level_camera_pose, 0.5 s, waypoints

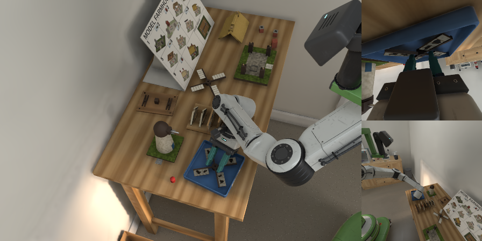R 25 1132 556, -42 72 -55, 79 -1 -61, 36. Camera 1983, -7 83 55, 100 8 0
R506783389458572445579499439036

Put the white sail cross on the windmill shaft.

R506768393455572448575499434036
